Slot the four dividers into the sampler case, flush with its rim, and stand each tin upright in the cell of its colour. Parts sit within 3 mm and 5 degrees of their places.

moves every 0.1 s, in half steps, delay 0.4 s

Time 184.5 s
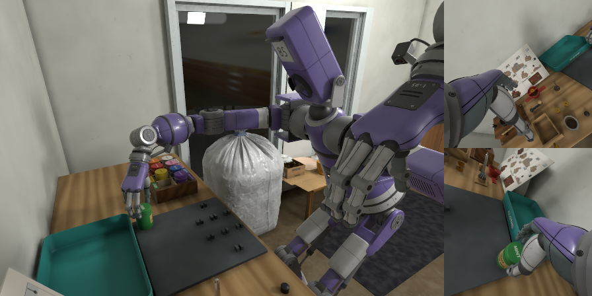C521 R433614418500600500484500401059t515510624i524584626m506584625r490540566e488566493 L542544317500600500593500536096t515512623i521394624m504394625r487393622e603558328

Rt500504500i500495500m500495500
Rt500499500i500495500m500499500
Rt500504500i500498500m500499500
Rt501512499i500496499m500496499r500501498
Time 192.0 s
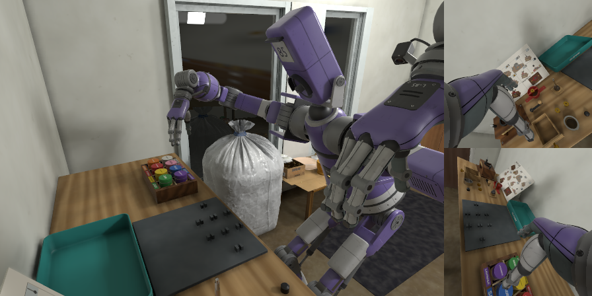C521 R461575472500600500470500405096t515488623i524605625m507606625r490540566e509554548 L542544317500600500593500536096t515512623i521394624m504394625r487393622e604558329

hold
hold
hold
hold
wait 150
done
